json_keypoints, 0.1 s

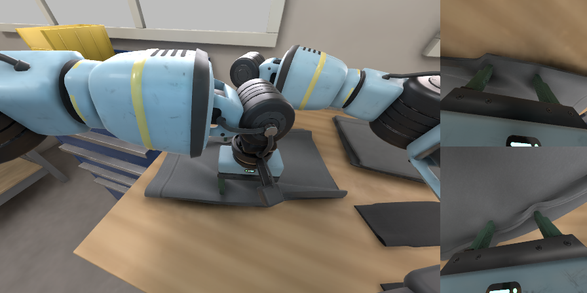R 614 -134 819, 1 0 -100, 23 97 1, 83. L 422 -92 821, 1 1 -100, 23 97 1, 85. Base. Head -9 43. Camera 249 -12 1133, 72 -11 -68, -15 -99 0
{"right": {"points": [612.8, -134.8, 938.9, 602.8, -184.7, 818.5, 626.1, -83.9, 819.3]}, "left": {"points": [421.1, -93.2, 941.3, 434.1, -41.0, 821.8, 410.1, -143.5, 820.7]}, "base": [0.0, 0.0, 0.000], "head": [-0.151, 0.751]}

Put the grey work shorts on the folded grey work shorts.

{"right": {"points": [612.4, -134.7, 934.2, 602.3, -184.6, 813.8, 625.6, -83.8, 814.5]}, "left": {"points": [421.0, -93.3, 937.2, 434.0, -41.0, 817.8, 410.0, -143.5, 816.7]}, "head": [-0.149, 0.750]}
